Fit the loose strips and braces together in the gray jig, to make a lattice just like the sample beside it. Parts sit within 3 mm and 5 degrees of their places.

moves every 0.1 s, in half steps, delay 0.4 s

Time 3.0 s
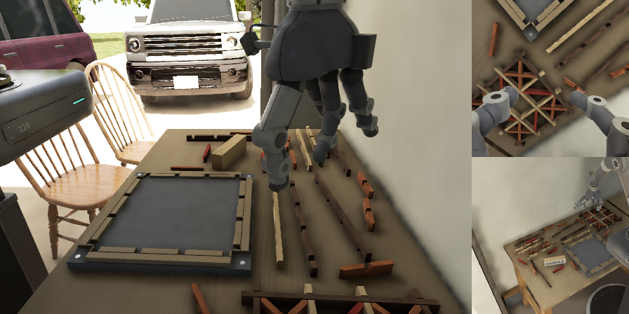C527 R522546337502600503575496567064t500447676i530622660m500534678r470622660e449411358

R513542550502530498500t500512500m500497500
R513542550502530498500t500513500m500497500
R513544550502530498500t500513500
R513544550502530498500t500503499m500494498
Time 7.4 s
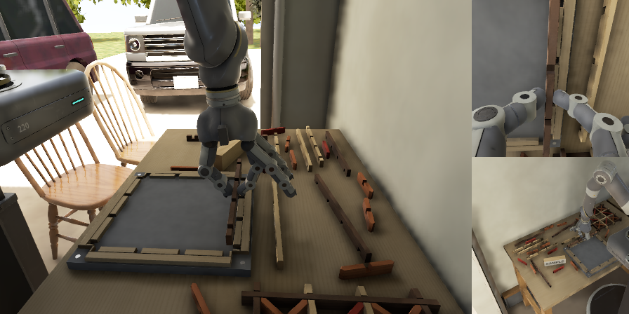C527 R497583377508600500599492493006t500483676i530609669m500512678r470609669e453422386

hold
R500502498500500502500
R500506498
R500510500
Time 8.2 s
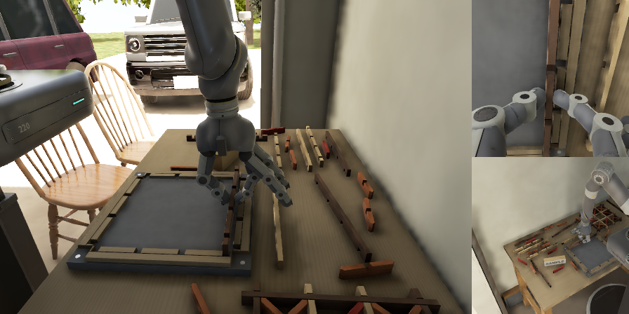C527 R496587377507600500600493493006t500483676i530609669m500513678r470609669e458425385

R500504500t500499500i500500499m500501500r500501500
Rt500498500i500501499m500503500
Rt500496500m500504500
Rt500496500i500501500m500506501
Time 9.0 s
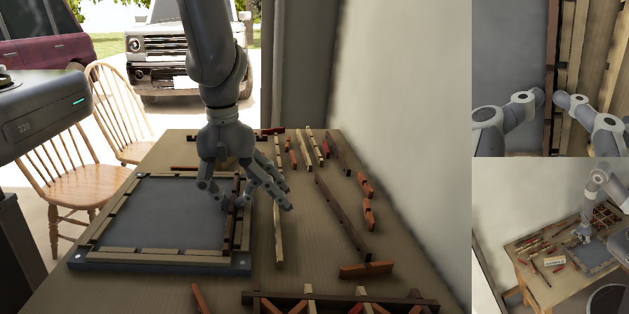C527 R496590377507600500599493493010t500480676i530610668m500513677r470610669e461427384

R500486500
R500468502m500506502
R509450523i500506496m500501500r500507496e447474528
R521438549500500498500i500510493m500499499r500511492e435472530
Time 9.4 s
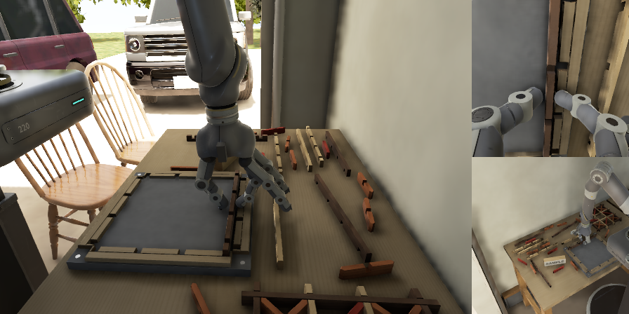C527 R496589377507600500600493493015t500478676i530610668m500516677r470608669e461427384

R533454577i500512491m500498499r500511491e448492544
R541484598497500497500i500509493r500505496
R547500607i500506495r500510492
R546502611499500496500m500499500
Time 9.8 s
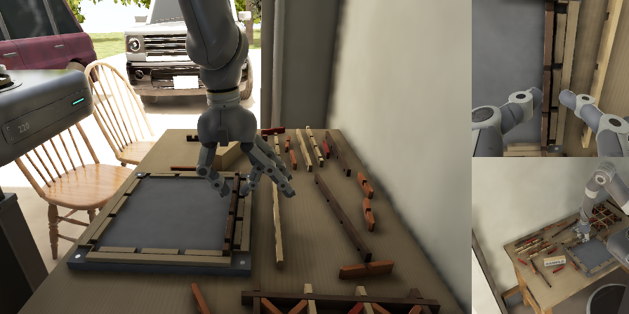C527 R498581381507600500599493493020t500478676i530612667m500522679r470613666e454423387

R546500609501500494500r500505496
R545500607501500494500r500502498
R545500607501500494500
R545500607
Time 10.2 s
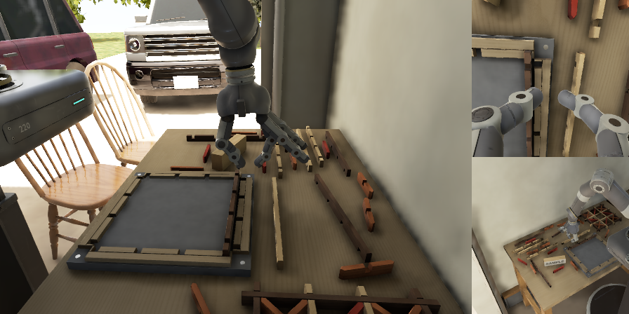C527 R506577399509600499599491493019t500478676i530623658m500520678r470619662e446425399

R545500607501500496500
R547502607501500494500e492558551
R541512598501498494500e497562546
R533526581501498496500
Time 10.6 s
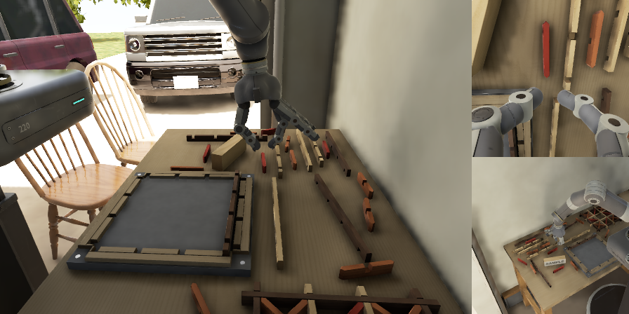C527 R517577427513599498599487492018t500478676i530624658m500520678r470624658e442435413

R523532548
R510532518502500498500
R500520502i500501499
hold
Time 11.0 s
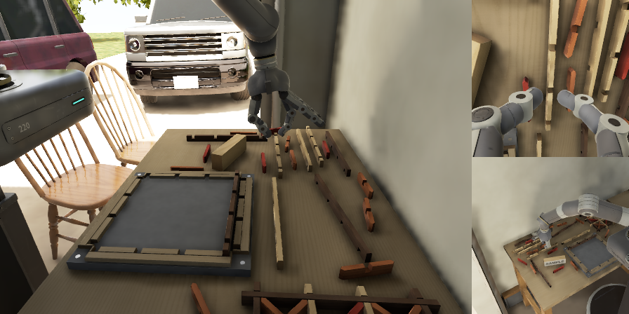C527 R527579449516599498598484493018t500478676i530624658m500519678r470624657e441448424

hold
R502500498
hold
hold
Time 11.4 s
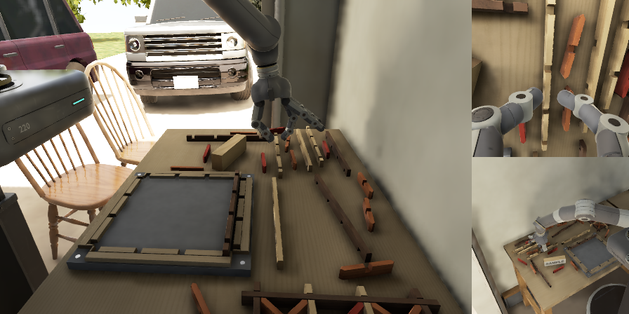C527 R529585454517599498598483493018t500478676i530624657m500519678r470624657e444456428

R500512490t500501500m500499500
R501526484
R499538486
R501540494
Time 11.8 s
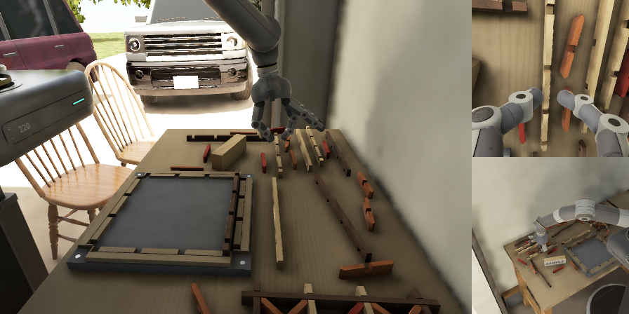C527 R529585454517599498598483493018t500478676i530624658m500519678r470624657e444456428

R500530498
R500516500t500505500i500501499m500496500
R500508500t500506500m500495500
R500504500t500506500m500495500
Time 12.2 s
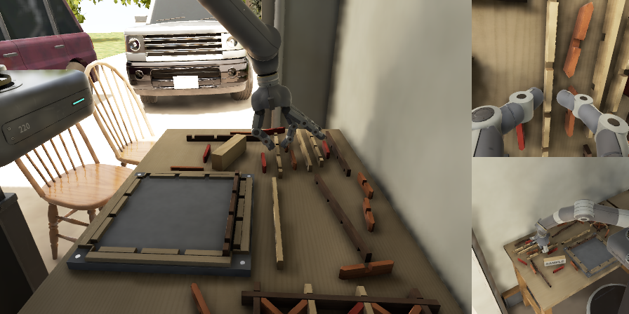C527 R529591451517599498598483493017t500479676i530624658m500519678r470624657e446458428

Rt500506500m500495500
Rt500501499m500498499
Rt500503498i500499500m500494497r500496503
Ri500497503r500493506
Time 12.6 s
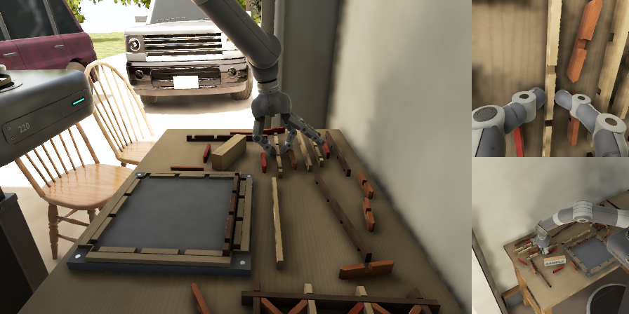C527 R529595451517599498598483493009t500483676i530623659m500515678r470624657e447461428

R500496500t500505499i500496503m500493498r500492506
R500478500i500497502r500492506
R497456497i500497502r500492506
R485428485t500504498i500494504m500494498r500493505
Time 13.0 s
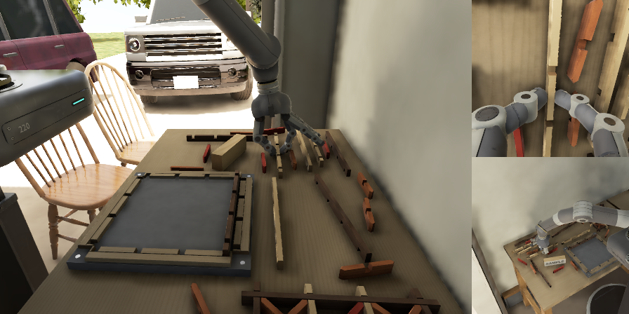C527 R529595451517599498598483493007t500484676i530621661m500514678r470622659e447461428

R467414470i500494504
R441438445i500494504r500497502e450420474
R419474425i500495503r500498501e451428472
R414494420
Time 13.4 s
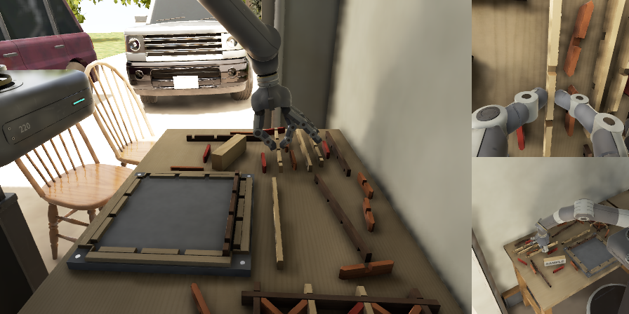C527 R528588450517599498598483493006t500485676i530616664m500514678r470613666e446457427

R423500426
R444502446
R465502469
R485502487
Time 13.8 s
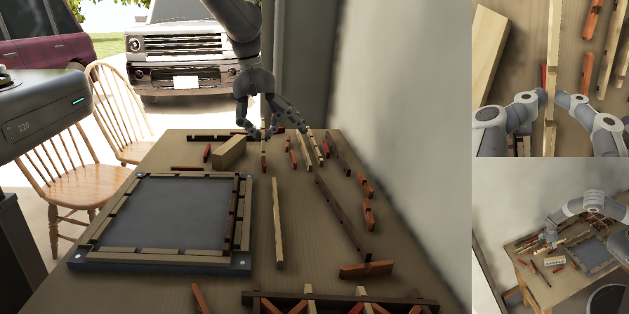C527 R514577438518598499598482493006t500485676i530609669m500514678r470608669e436440421

R497500497
R500500498
hold
B499500500
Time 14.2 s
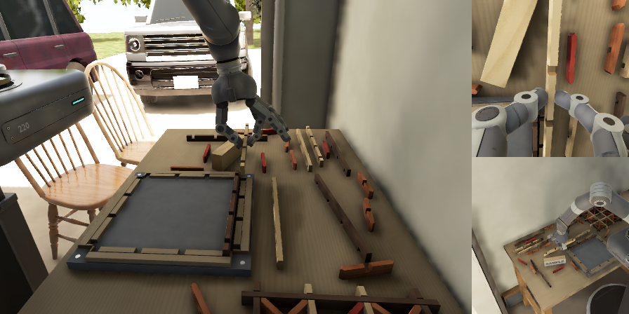C527 R503577428518598499598482493006t500485676i530608669m500514678r470608669e432431415

B492500500
B479500500
B464500500
B452500501
B446500501
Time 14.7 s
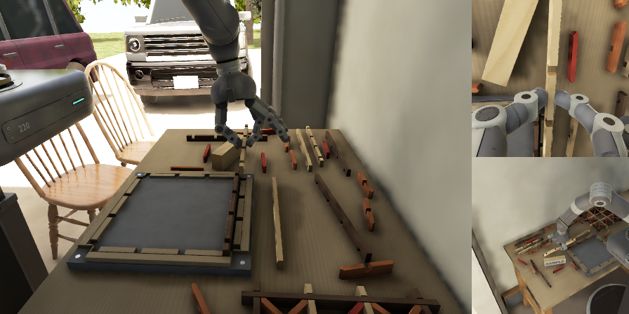C527 R503577427517598498598483493006t500485676i530608669m500514678r470608669e432431415

B444500501
B446500501
B452500500
B463500500
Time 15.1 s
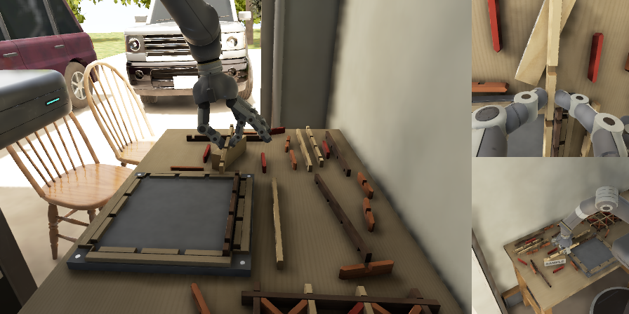C527 R488577429517599498598483493006t500485676i530608669m500514678r470608669e417431416

B477500500
hold
hold
hold
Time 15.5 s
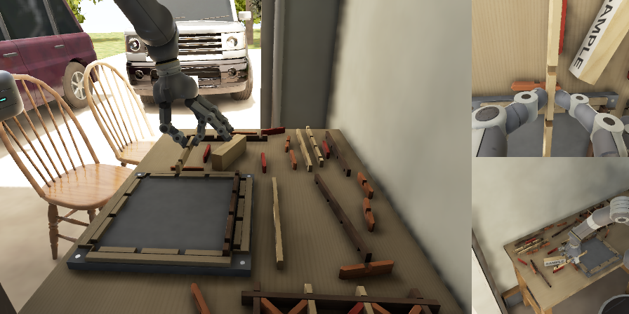C527 R467577431517598498598483493006t500485676i530608669m500514678r470608669e393431418

hold
hold
hold
hold
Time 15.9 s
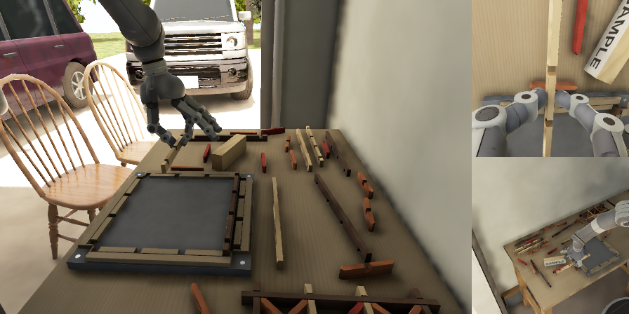C527 R458577431517598498598482493006t500485676i530608669m500514678r470608669e387431418

hold
R499500496
R498500482
R498498462
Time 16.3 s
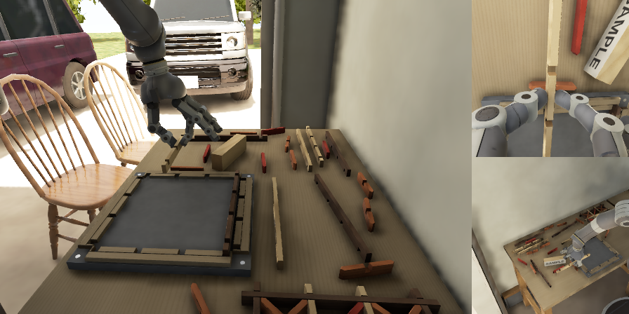C527 R459577431517599498598483493006t500485676i530608669m500514678r470608669e387431418

R497498429
R496498403
R497500388500500502500
R496500384
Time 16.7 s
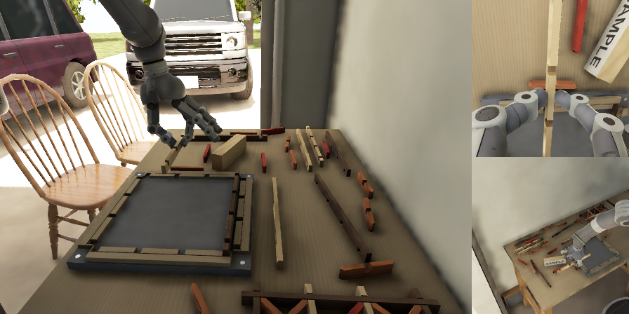C527 R459577429517599498598483493006t500485676i530608669m500514678r470608669e388431418

R494500385
R495502389e543478423
R495516409500502502500e545494441
R496532433e553510452
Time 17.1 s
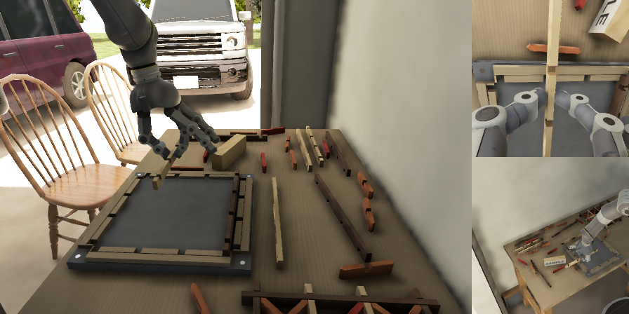C527 R458577410517599499598483493006t500485676i530608669m500514678r470608669e396424406

R499538455e554516458
R499534478e548518465
R498524492e532514479
R500512500
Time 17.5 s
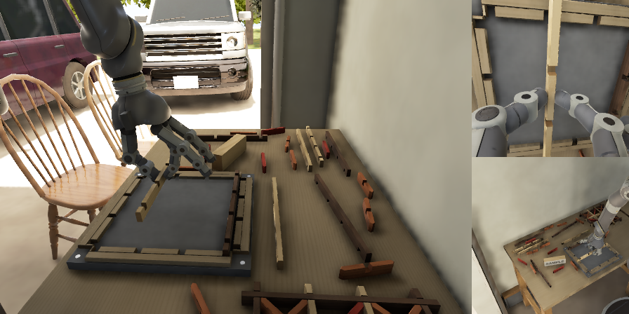C527 R457579386516599499598484493006t500485676i530608669m500514678r470608669e406420389

hold
hold
hold
R498502500
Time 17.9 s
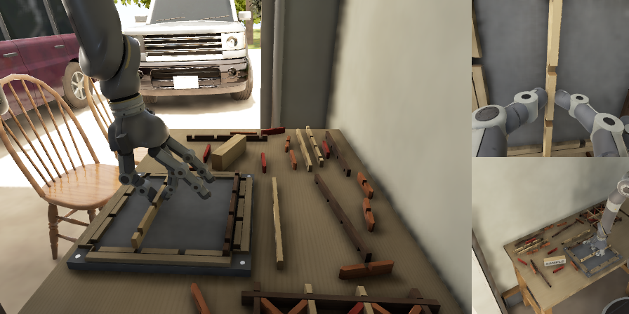C527 R457586380516599499598484492006t500485676i530608669m500514678r470608669e417423381

R498506500
R500510498
R500510498
R500510500
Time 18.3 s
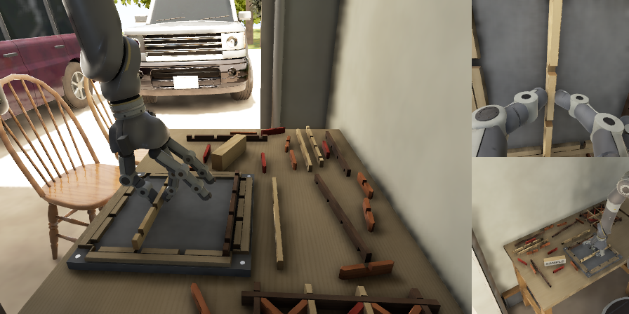C527 R457586380516599499598484492006t500485676i530608669m500514678r470608669e417423381

R500510502t500503499m500495498
R500508500t500501500m500498500
Rt500499500m500501500
Rt500498500m500502500
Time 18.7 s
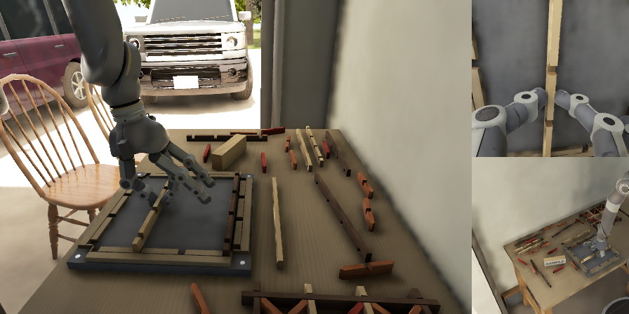C527 R456589380516599499598484492006t500485676i530608669m500514678r470608669e420425379

R500500500t500496500m500503500
Rt500495500m500504500
Ri500508495r500508495
Ri500512492r500512492
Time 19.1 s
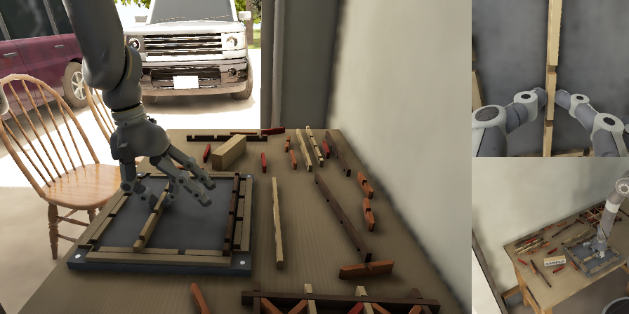C527 R456590380516599499598484492008t500484676i530608669m500515679r470608669e422426378

Rt500497500i500512491r500513491
R500492500i500509493r500509493
R500474500i500506495r500505495
R502456510500494502500m500500499
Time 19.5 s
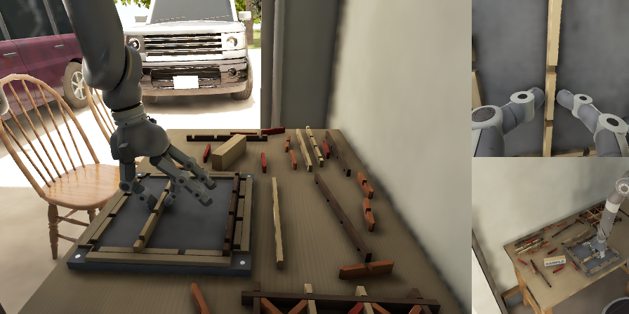C527 R457590380516599499598484492016t500480676i530612667m500519679r470612667e422426378

R507448535500484502500t500501500r500503497
R514450556500476500500t500501500i500501499r500503497e440480545
R520466577498466500500r500503497e460492535
R527486601498454502500i500502498r500503497e482510543
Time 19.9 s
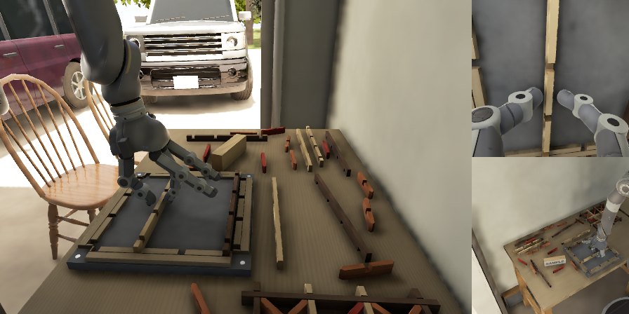C527 R457586380516599499599484493018t500478676i530624658m500519679r470622660e419424380

R531498616498448502500r500503497
R532500624498446502500r500503497
R532500622500446502500i500503497
R531500618500446502500i500503497r500503497
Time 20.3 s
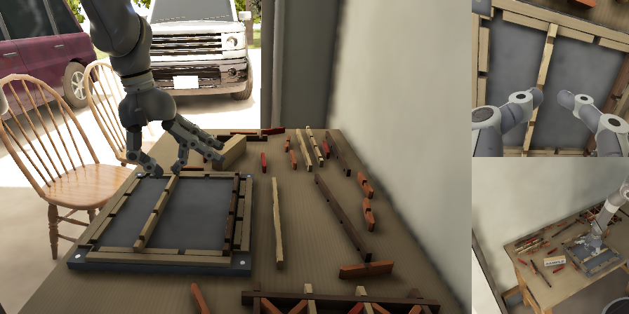C527 R460577395515599502598485515018t500478676i530623659m500519678r470619662e406420389

R532500620500446502500r500504497
R532500622500446502500
R532500622500446500500e518546537
R532500620500446500500r500505496e520552539
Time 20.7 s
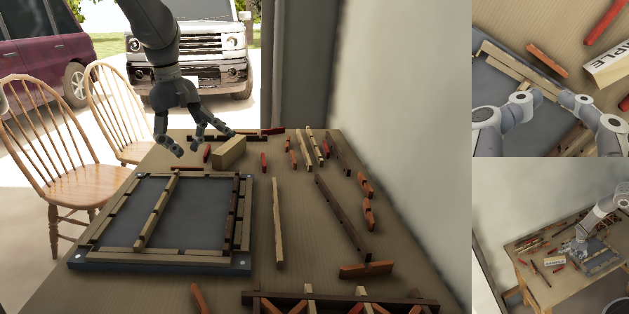C527 R467577422511599506583488554018t500478676i530623659m500519678r470617664e406426400

R532500620500446500500r500505496e526558535
R532498620500448500500r500504496
R530506612500450500500
R528520602500454500500r500503497
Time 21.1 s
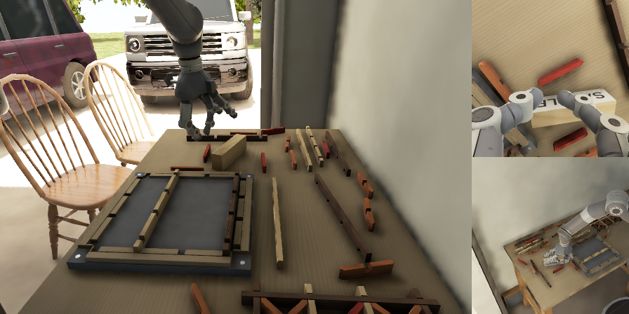C527 R474577449506599508553490584018t500478676i530622659m500519678r470620661e410435408

R522530573502468500500r500503497
R511534534502486500500
R504524509
hold
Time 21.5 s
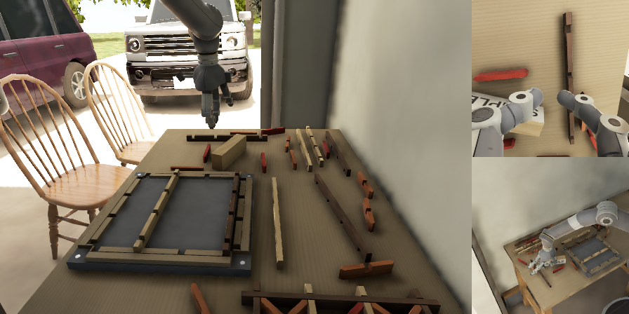C527 R480578475501600508516492598018t500478676i530622659m500519678r470621660e416451417

R500500500r500503497
hold
Rt500501500i500502498r500504496
R512504498t500503499m500497499r500504496
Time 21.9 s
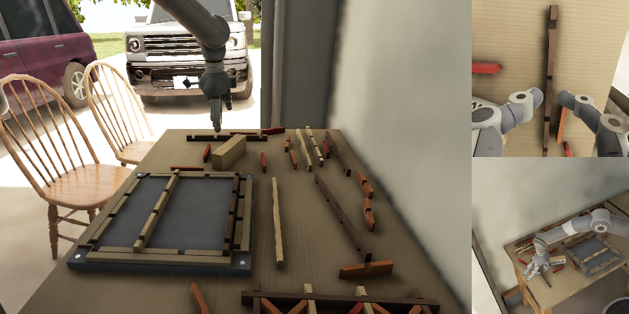C527 R483584483500600508505492600018t500478676i530622659m500519678r470621661e421463421

R528512498t500504499i500499501m500495499r500501499
R534528497t500501500i500504496m500499500r500505496
R526542499502502498500i500504496m500501501
R514540499r500505496
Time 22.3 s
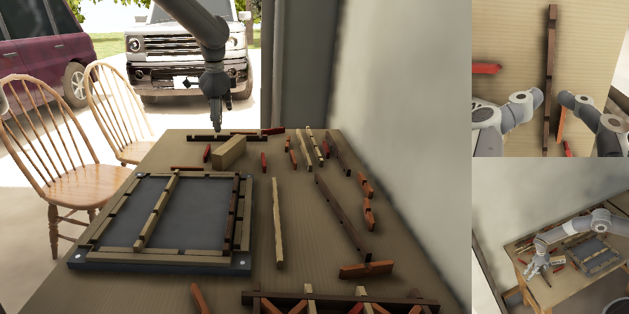C527 R483584483500600509505491600017t500479676i530622660m500519678r470620661e421463421

R504526501i500503497m500500501r500504496
R500514500500500500500t500505500m500495500
R500506498r500502498
Rm500494500
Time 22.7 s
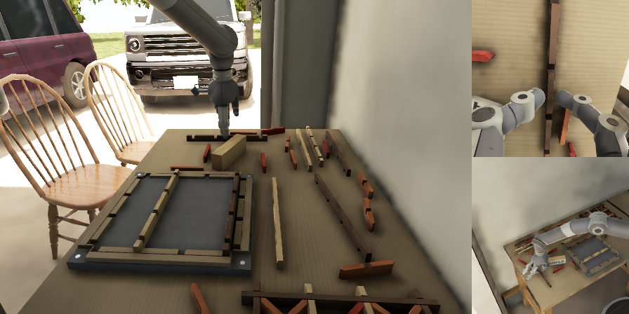C527 R489592482501600509506491599013t500481676i530621660m500517678r470622660e424471421

Rt500501500m500499500
Rt500502499i500502498m500494498r500497503
Ri500499501m500494497r500493506
Rt500504498i500498502m500493497r500493506
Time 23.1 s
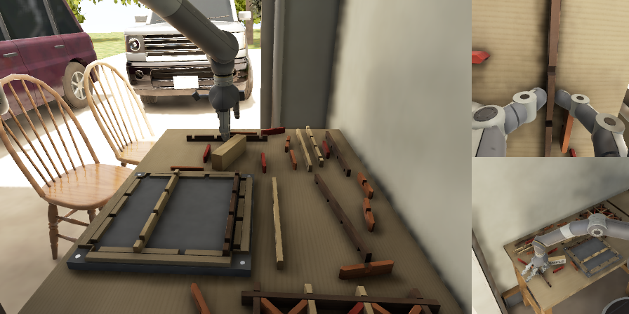C527 R489594482501600509506491599008t500484676i530621660m500515678r470625657e425474421

R500486500i500497502r500494505
R500466500i500497502r500493505
R494440489500494500500t500504499
R483416469500486500500i500495503r500495503e481416479
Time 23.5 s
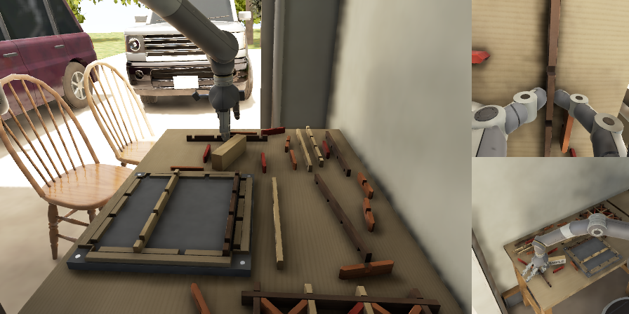C527 R489594482501600509506491599006t500483676i530619662m500513678r470621660e425474421

R471424441500474500500i500494504r500495503
R455462411500462500500
R447492395498456502500i500496503r500497502
R446498389498452502500
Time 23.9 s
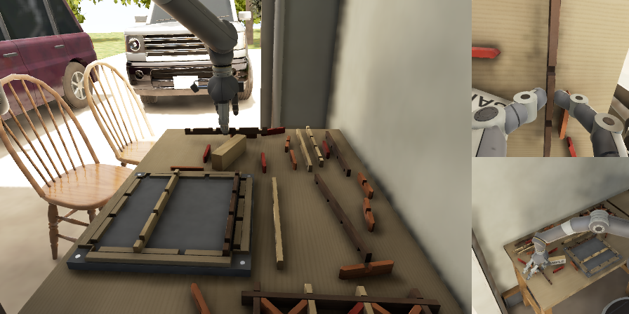C527 R488585481501600509503491600006t500484676i530616664m500513678r470613666e424468420

R443498387498450500500
R441500388498452500500
R443500387498452502500e497450435
R446500389498450502500
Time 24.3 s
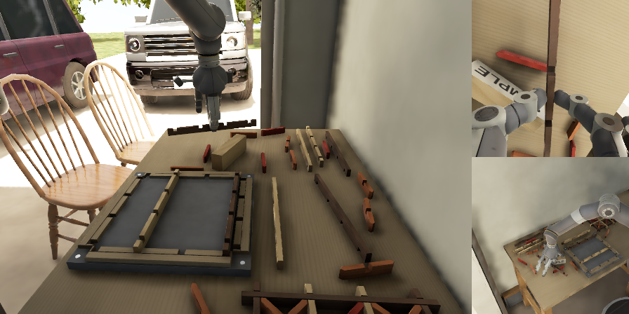C527 R478577461498600509473491596006t500484676i530610668m500513678r470609669e421446408

R443500387498450502500
R443500387498452502500
R444500389498452500500
R444500389498452500500
